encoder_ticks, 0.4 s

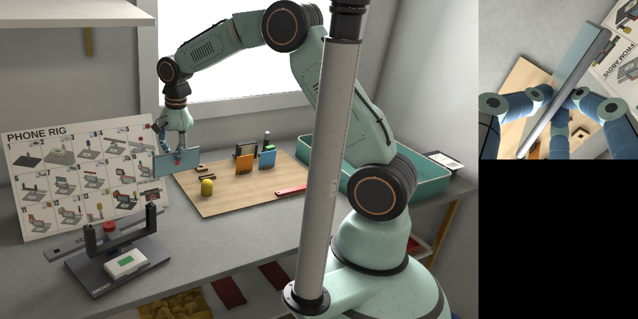R joints -28 33 86 -3 57 24, 491 261 217, 0 -1 -100, 99 10 0, 2, tips 0 -13 146, 5 5 146, -5 5 145. Torso joints 308. Base. Camera -467 620 772, 75 -45 -48, -47 -88 8
1728,2426,3024,2011,2692,2321,2,0,-13,146,5,5,146,-5,5,145,308,0,0,2048

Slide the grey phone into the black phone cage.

1616,2396,3046,2007,2710,2406,26,0,13,130,-23,-13,120,22,-13,121,308,0,0,2048
